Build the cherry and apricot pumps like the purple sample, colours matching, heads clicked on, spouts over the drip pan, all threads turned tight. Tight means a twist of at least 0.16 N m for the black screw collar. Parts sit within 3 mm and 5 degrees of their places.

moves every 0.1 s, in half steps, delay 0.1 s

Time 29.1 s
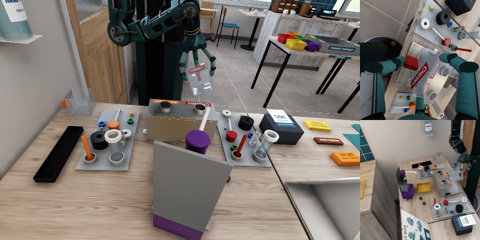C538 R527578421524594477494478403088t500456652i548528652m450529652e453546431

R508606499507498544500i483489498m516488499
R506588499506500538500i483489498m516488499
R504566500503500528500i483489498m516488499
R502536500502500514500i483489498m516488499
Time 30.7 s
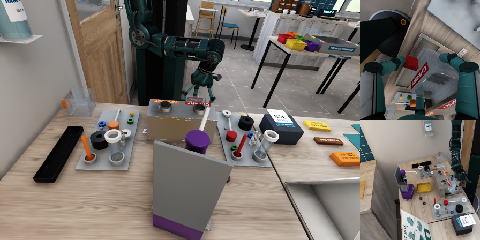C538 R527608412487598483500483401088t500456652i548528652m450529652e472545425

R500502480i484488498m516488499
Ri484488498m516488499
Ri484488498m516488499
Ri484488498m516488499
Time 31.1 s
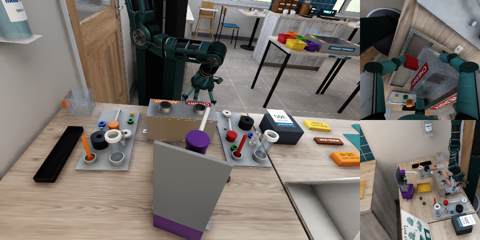C538 R527608407487598483500483401088t500456652i548528652m450529652e473545424

R500500502t500508499i488491499m512491499
R500502500t500503500i496497500m504497500
R500502500t500499500i501500500m499500500
Rt500499500i501501500
Rt500498500i501501500m499501500
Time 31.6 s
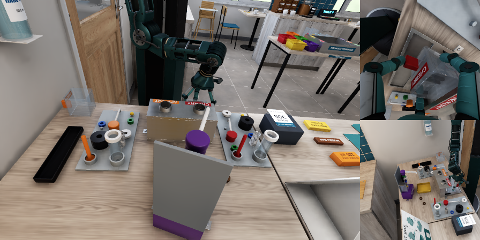C538 R527608407487598483500483402092t500455652i550529652m448530652e473545424

R500500500t500498500i502501500m498501500
R500500502t500493500i505503500m495503500
R500502518t500483500i509505500m491505500
R502506536502500498500t500481500i510506500m490506500
R502510554505498493500t500487500i506503500m494503500
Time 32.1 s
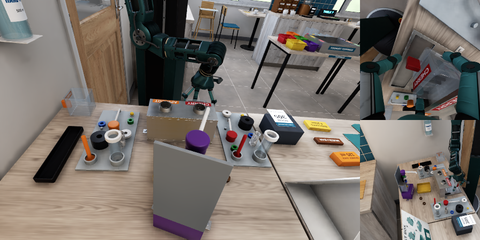C538 R528609410487598483500483402110t500443652i556532653m441534653e473545424

R505512562507498491500i501500500m499500500
R513510565509498491500i498499500m503499500
R525506560509498491500m504498500
R536502554509498489500m504498500
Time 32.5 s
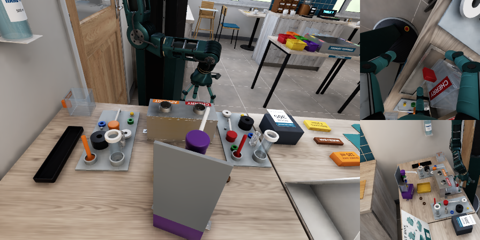C538 R530611422493599488501488401119t500434652i559534653m439535653e470546427

R545500547509498489500
R546500531507498493500
R542500516506498495500
R527498505
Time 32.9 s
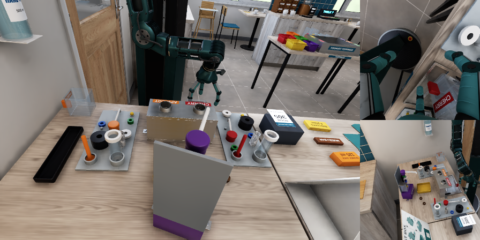C538 R539611431499600492501492400117t500434652i558534653m442533653e474545427

hold
hold
hold
hold
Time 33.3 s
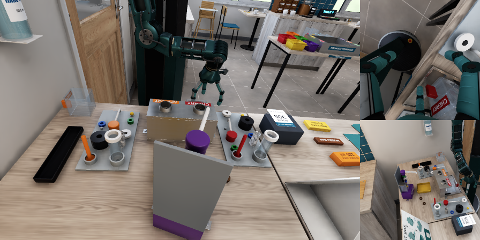C538 R541611431500600493502493400117t500434652i558534653m442533653e476545427

R499502490
R500502480
R499502472
R500500468
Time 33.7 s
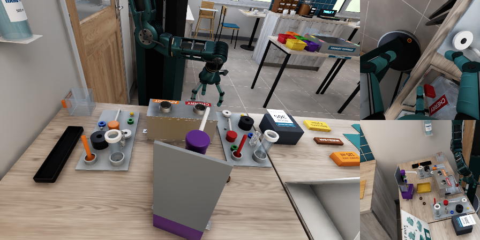C538 R541611428500600493502493400117t500434652i558534653m442533653e477545426

R500500460
R501498452
R500498448
R502500447
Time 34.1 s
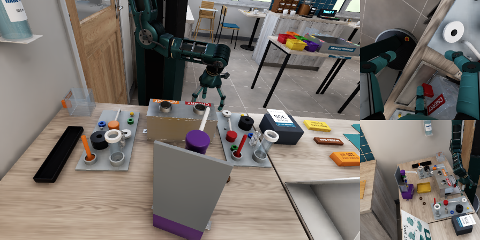C538 R541611418500600493502493400117t500434652i558534653m442533653e478544424

R501502452
R501500458
hold
R500500500
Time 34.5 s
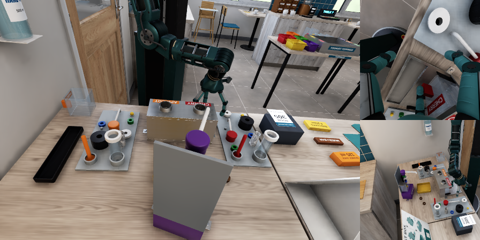C538 R541611411500600494501494400115t500434652i558534653m444532653e480544421

R500500518
R500500532
R499500526
R500500514
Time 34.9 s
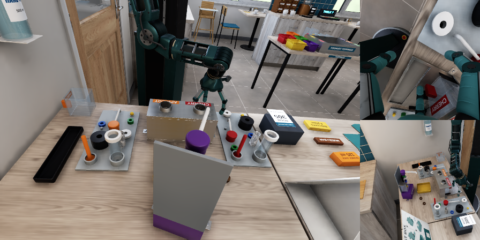C538 R541611415500600493502493400116t500434652i558534653m443533653e479544422

hold
hold
R489476507500506500500t500501500i498499500m502499500
R477448515500514502500t500507500i493496500m507496500
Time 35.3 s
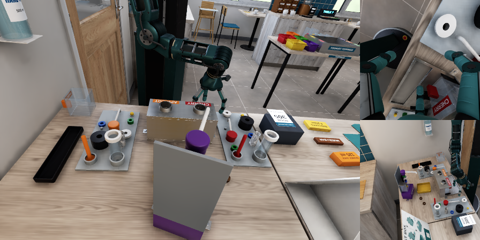C538 R541611416500600493501493400116t500434652i558534653m443533653e479544423

R463424510500524502500t500510500i490494500m510494500
R456410499500536500500t500510500i490494500m510494500
R453406475502550498500t500507500i490494500m510494500
R452412451502560498500t500504500i490494500m510494500
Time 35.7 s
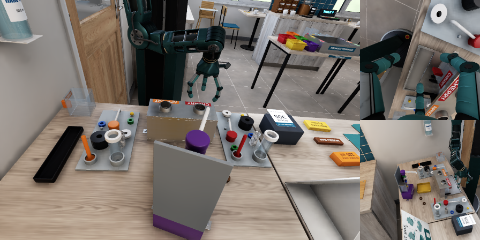C538 R532592416499600494476494403091t500445652i547527652m454526653e468546426

R452424431502566498500t500504500i490494500m510494500
R451434421500568496500t500506500i490494500m510494500
R444444416500570496500t500510500i490494500m511494500
R436454414500572498500t500512500i489494500m511494500
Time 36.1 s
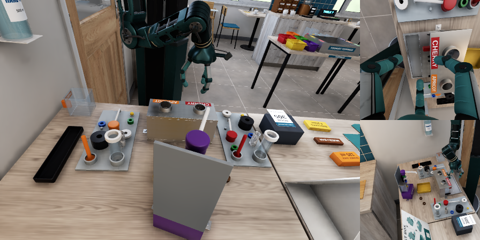C538 R523579403500600495439496421071t500451652i536521653m465520653e464546427

R428462415500572498500t500512500i489494500m511494500
R423470420498570500500t500512500i489494500m511494500
R413474427498570500500t500512500i490494500m505497500
R406480434500570500500t500512500i495497500m505497500
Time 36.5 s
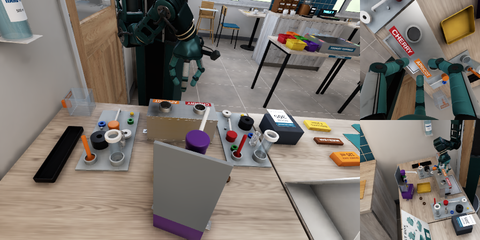C538 R508572386499600496408497460042t500466652i524514653m477513653e461546428

R399484445500570500500t500506500m502499499
R392488455502570502500t500503498i494496497m508495497
R388492470502568504500t500502500i498499500m502499500
R385496482504568504500t500502500i498499499m501499500
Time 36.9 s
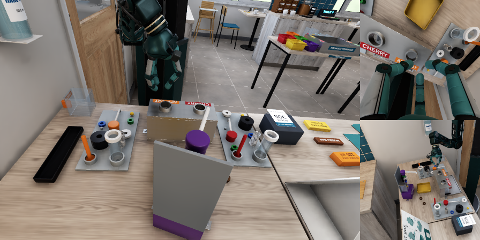C538 R487568376499600499400499509027t500475652i518510652m483510651e459546432

R385500497504568504500t500506499i494497498m505497498
R385506513506568503500t500501501i501501501m499501501
R388510528508568503500t500501500i499499500m501499500
R394514544510566501500t500500501i504502502m496502502
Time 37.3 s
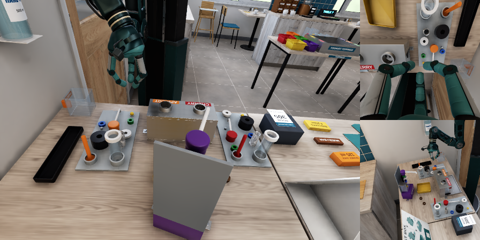C538 R464568377498600504416497554022t500478652i516509651m484509651e461546438

R400520557512564501500
R407526567512560499500
R418536573512558497500
R424544579510554495500
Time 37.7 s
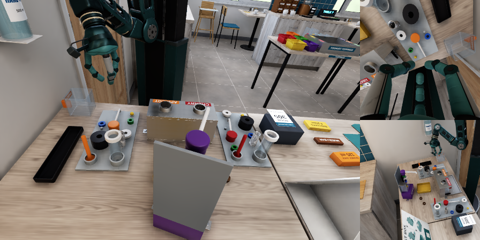C538 R443574391505599512451492587026t500479652i518510653m482511653e472545442

R426552577506548495500
R425558571500542498500
R420560561494534503500
R413558554491526507500
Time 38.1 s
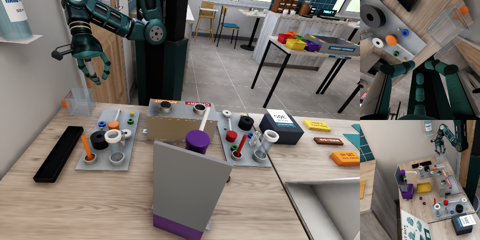C538 R430583404512599510477493597026t500479652i518511653m482511653e478544437

R409554550489520513500
R411548550492514517500
R425538547494510517500
R442528537495508513500
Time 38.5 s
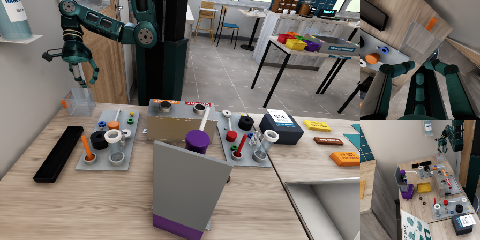C538 R411594415504600501491500600026t500479652i518511653m482511653e472546429

R468514522499504508500
hold
hold
R500502500
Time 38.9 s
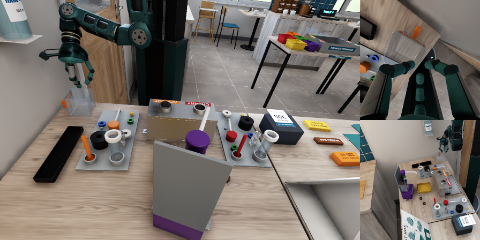C538 R406596418500600500493500600026t500479652i518511653m482511653e470546428

hold
R500500500
R500500500
R500512502500502500500
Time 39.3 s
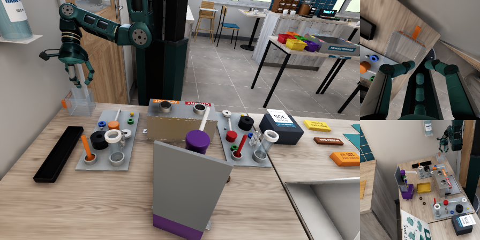C538 R406596418500600500493500600026t500479652i518511653m482511653e470546428

R500522502
R500528502
R500526502
R500524500
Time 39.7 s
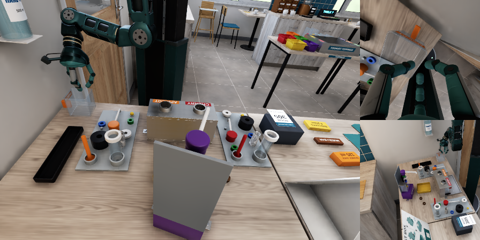C538 R406601418500600500494500600026t500479652i518511653m482511653e471546428

R500520500
R500512500
hold
hold
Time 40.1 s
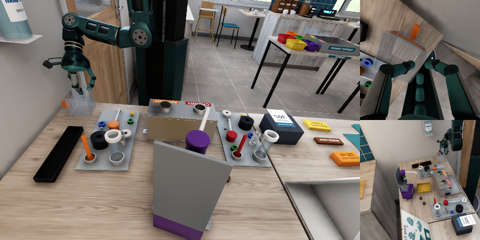C538 R406604418500600500494500600026t500479652i518511653m482511653e471546428

R500500500
Rt500503500i497498500m503498500
Rt500508500i495497500m505497500
hold
Rt500505500i495497500m505497500
Rt500504500i495497500m505497500
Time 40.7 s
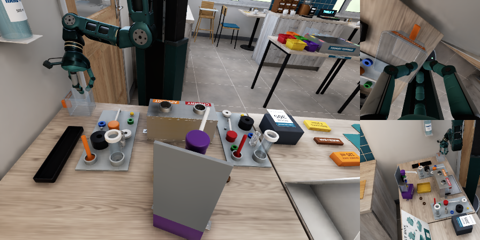C538 R406604418500600500494500600015t500486653i514508653m486508653e471546428

Rt500503499i496498498m504498498
Rt500505497i493496495m507496495
Rt500507496i491495494m509495494
R500500500500502500500t500507496
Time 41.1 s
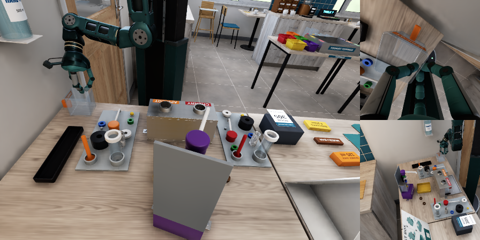C538 R406604418500600500494500600005t500488652i509505650m491505651e471546428

R508498503500508500500t500508496
R519496506500518500500i495497497m505497497
R527498507500524500500
R529500507500526500500i496497498
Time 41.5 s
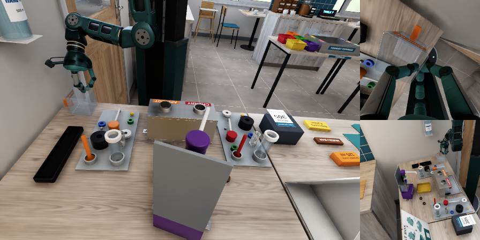C538 R409604419500600500504500600002t500489651i507504650m492504650e475545427

R527502507500526500500
R521502506500522500500t500507497i494496497m506496497
R512500503500512500500
hold
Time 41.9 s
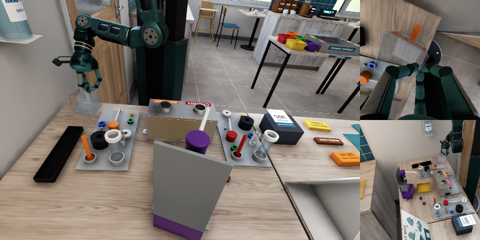C538 R414604420500600500519500598002t500489652i507504650m493504650e482543425

R500500500
hold
Rt500506497i496497497m505497497
Rt500502499i498499499m502499499
R500498500t500499500i501500500m499500500
Rt500499500i501501500m499501500
R500498500t500498500i502501500m498501500
